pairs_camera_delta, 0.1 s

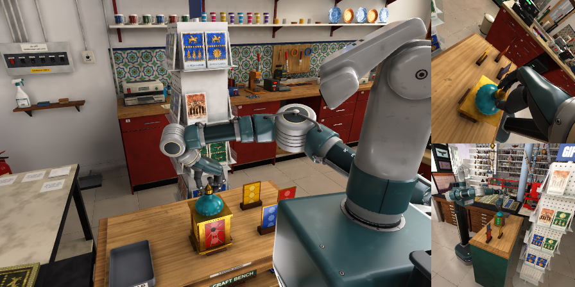R -20 146 811, 1 91 40, 93 -16 33, 23, tips 15 24 124, 24 62 126, 6 63 126, -10 40 66, -21 39 59. Base. Camera 1482, -2 -92 -40

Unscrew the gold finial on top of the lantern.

position x=-1 y=+1 z=-1 grip=-17 thumb thumb_x=+2 thumb_y=+22 thumb_z=-6 index index_x=-2 index_y=-9 index_z=-3 middle middle_x=-1 middle_y=-7 middle_z=-3 ring ring_x=+0 ring_y=+0 ring_z=-3 little little_x=+0 little_y=+0 little_z=-3 | base forward=+0 left=+0 turn_left=+0.0
